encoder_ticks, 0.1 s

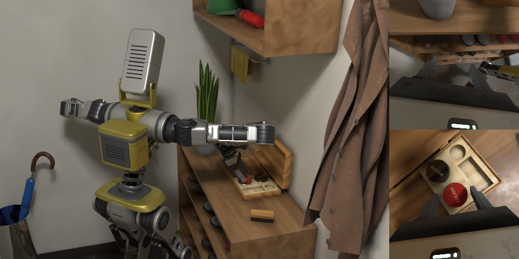R joints 92 67 -122 132 -131 94 144, 328 -356 61, 17 -52 -84, -95 -31 0, 74. L joints 51 72 -73 135 65 -44 1, 359 142 95, 33 -55 -76, -88 -48 -4, 75. Torso joints 405. Base. Camera -1249 -1000 1054, 79 45 -41, 49 -87 -1
3090,2810,665,3555,561,3121,3691,74,2626,2869,1220,3580,2782,1551,2063,75,405,0,0,2048

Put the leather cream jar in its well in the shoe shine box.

3136,2811,696,3563,588,3118,3584,74,2626,2869,1220,3579,2783,1552,2063,75,405,0,0,2048
